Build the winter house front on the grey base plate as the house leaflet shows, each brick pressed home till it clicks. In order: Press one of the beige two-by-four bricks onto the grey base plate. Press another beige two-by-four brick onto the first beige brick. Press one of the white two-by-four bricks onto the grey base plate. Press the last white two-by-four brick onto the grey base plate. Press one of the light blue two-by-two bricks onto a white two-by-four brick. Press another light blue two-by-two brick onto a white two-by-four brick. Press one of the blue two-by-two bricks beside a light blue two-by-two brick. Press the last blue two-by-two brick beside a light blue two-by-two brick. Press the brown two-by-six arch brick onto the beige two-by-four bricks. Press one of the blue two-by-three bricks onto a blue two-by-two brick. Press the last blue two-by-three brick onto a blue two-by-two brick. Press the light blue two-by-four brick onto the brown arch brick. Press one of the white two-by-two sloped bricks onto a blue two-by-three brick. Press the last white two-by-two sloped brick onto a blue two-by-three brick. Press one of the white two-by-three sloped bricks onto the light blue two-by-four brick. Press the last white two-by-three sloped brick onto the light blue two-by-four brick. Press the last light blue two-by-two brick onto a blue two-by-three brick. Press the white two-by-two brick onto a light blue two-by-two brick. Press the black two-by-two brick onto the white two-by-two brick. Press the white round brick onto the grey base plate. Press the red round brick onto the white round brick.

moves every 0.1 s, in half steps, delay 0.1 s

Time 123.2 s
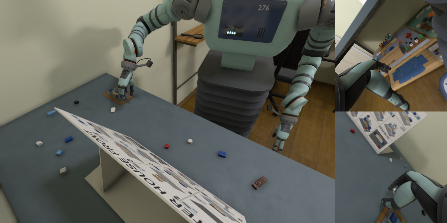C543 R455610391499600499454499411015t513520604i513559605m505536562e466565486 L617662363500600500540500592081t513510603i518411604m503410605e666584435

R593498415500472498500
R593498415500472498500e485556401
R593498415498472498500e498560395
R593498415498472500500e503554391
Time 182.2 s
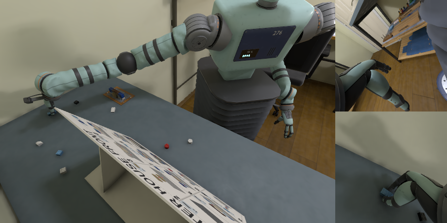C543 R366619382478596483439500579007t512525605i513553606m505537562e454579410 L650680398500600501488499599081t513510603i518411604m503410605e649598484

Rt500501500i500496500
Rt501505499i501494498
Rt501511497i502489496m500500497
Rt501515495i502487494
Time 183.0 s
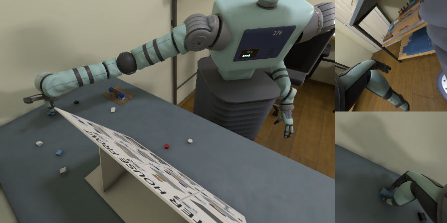C543 R366619382478596483439500579004t512527604i513550605m505537558e454579410 L650680398500600501488499599081t513510603i518411604m503410605e649598484

R502494502
R506486503500498500500
R515478506500494500500m500500498
R532476512500484500500
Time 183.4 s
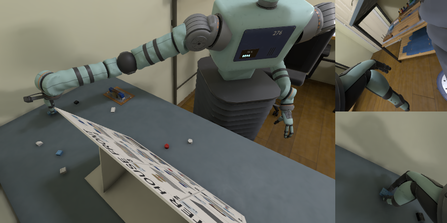C543 R367618383479596483438500578004t513527604i513550606m505537556e455579411 L650680398500600501488499599081t513510603i518411604m503410605e649598484

R547478520500472500500
R560482528498458500500m500500498
R569484531498448500500e544514615
R575486532500440498500
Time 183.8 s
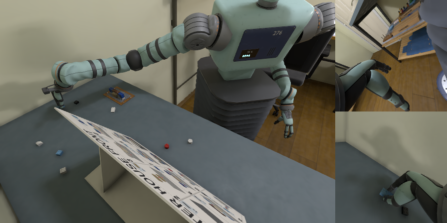C543 R378614387483596478420500561004t513527604i513550606m505537554e459584428 L650680398500600501488499599081t513510603i518411604m503410605e649598484

R577486534502436498500
R577486532500434500500
R575486530500432498500
R572486529500432498500
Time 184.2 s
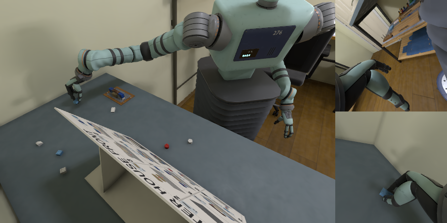C543 R395612395495596473401499517004t513527604i513550606m505537553e471584452 L650680398500600501488499599081t513510603i518411604m503410605e649598484

R572486529498432498500
R572486529498434498500e553488551
R572486529500436498500e548488542
R570486527500440498500e543486537
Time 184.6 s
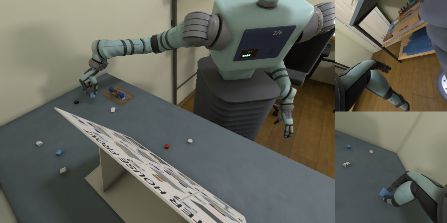C543 R411609401509596474406500467004t513527604i513550606m505537553e483581466 L650680398500600501488499599081t513510603i518411604m503410605e649598484

R566486525500446498500e536486529
R560490522500454498500
R555492519498460498500
R547498516500468498500
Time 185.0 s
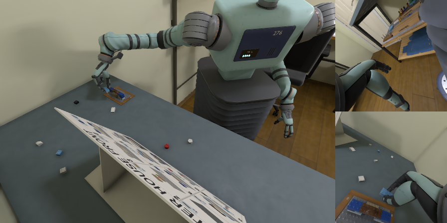C543 R425607407518596479424500435004t513527604i513550606m505537553e491579473 L650680398500600501488499599081t513510603i518411604m503410605e649598484

R536506513500476500500
R525514509500486500500
R515516504
R506514501500498498500
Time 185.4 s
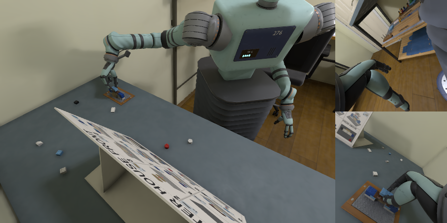C543 R432609410520596482435500424004t513527604i513550606m505537553e497579475 L650680398500600501488499599081t513510603i518411604m503410605e649598484

R502508500
R500502498
hold
hold
hold
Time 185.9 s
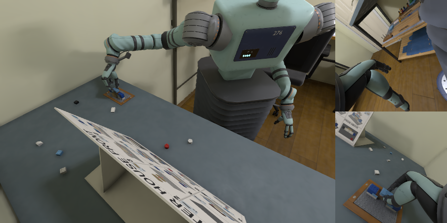C543 R432611410521596482436500424004t513527604i513550606m505537553e497580475 L650680398500600501488499599081t513510603i518411604m503410605e649598484

hold
R500500500
R500500502
R503498504
hold
R503500504
R505500503
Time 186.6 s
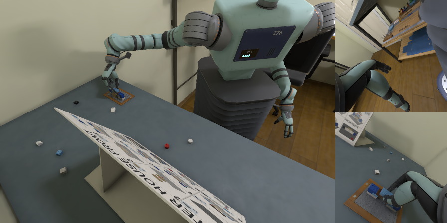C543 R432611411521596482436500424003t513528604i513550606m505537553e498580475 L650680398500600501488499599081t513510603i518411604m503410605e649598484

hold
hold
hold
hold
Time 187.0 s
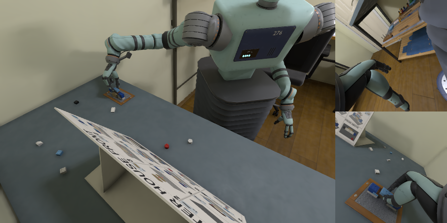C543 R433611411521596482435500424003t514528604i513551606m505537553e498580476 L650680398500600501488499599081t513510603i518411604m503410605e649598484

hold
R500498498
R497498496
R497500494
R497500494t500514495m500501499
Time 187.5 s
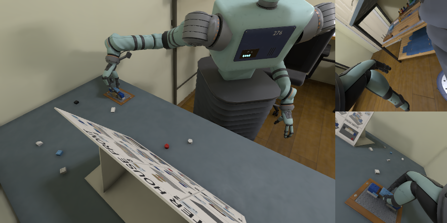C543 R433611411521596482435500424003t514528604i513551606m505537553e498580475 L650680398500600501488499599081t513510603i518411604m503410605e649598484

R497498496
hold
hold
R502498500
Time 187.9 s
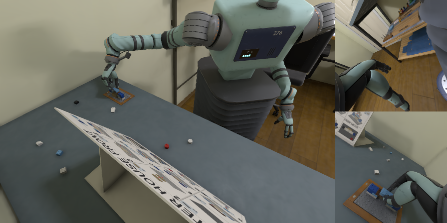C543 R432611411521596482435500424004t513527604i513550606m505538552e497580475 L650680398500600501488499599081t513510603i518411604m503410605e649598484

R502498502
R502498502
R505498503
R505498503
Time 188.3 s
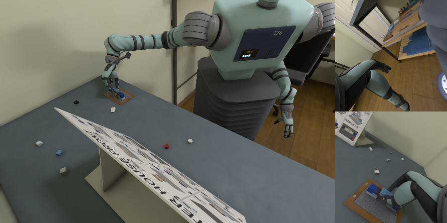C543 R432611411521596482435500424004t513527604i513550606m505538552e498580475 L650680398500600501488499599081t513510603i518411604m503410605e649598484

hold
hold
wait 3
R500500500t501511497i503486495
R499502496t500509498i502487496
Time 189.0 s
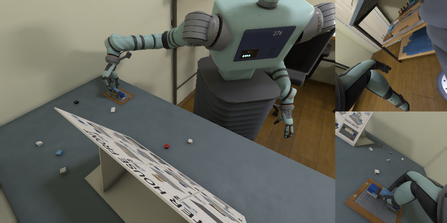C543 R432611411521596482435500424004t513528604i513551606m505538552e498580476 L650680398500600501488499599081t513510603i518411604m503410605e649598484

Rt500508498i502488496
R500502498i501490497
R500500500t500508498
R500496500t500506498i501493498e502506498
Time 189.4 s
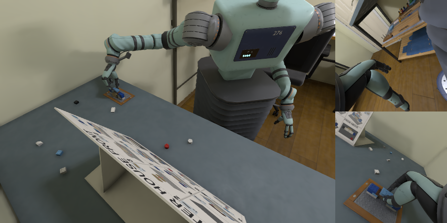C543 R432611411521596482435500424005t513527605i513550606m505538552e498580475 L650680398500600501488499599081t513510603i518411604m503410605e649598484

Rt500502499i500497499
Rt500499500i500501500
Rt500499500
Rt500498500i500502500
R502498498t500498500i500502500
Rt500496500i500504500
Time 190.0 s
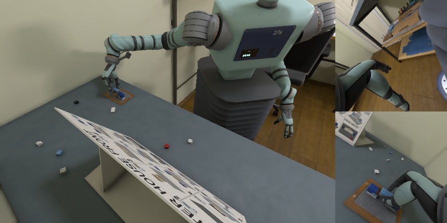C543 R432611411521596482435500424008t513525605i513552606m505538552e498581475 L650680398500600501488499599081t513510603i518411604m503410605e649598484

Rt500498500m500500502
Rm500500503
Rt500501500m500500505
R502494500i500500499m500497505
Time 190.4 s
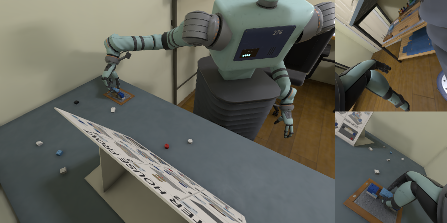C543 R432611411521596482435500424012t512522605i513556606m505538554e498581475 L650680398500600501488499599081t513510603i518411604m503410605e649598484

R502488500m500499505
R502482498502500502500m500500503
R504484497512500513500m500501503
R506488499519500522500e512510500
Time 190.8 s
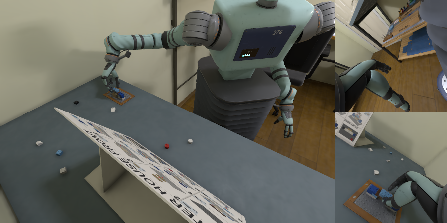C543 R432609411521596483435500424010t513523605i513556605m506537559e497580475 L650680398500600501488499599081t513510603i518411604m503410605e649598484

R508490499524500527500e515528492
R508492497522500525500m500500501
R506494497514500516500
hold
